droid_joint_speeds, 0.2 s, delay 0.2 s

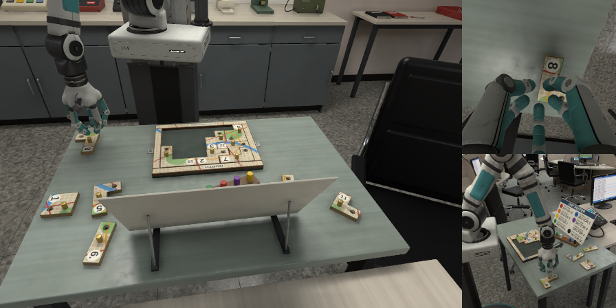R joints 17 26 134 2 20 103, 408 -105 71, 0 1 -100, -54 -84 -1, 30, tips 0 -23 147, 22 -7 147, 13 18 146, -14 19 146, -22 -7 146. Torso joints 725. Base. Camera 1134 364 568, -79 -2 -62, -6 100 4

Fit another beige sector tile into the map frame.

[0.06, 0.08, -0.05, 0.10, -0.01, -0.07, 0.81, 0.000, 0.000, 0.000, 0.000, 0.000, 0.000, 0.000, 0.000, 0.000, 0.000, 0.000, 0.000, 0.000, 0.000, 0.000, 0.000, 0.000, 0.000, 0.00]
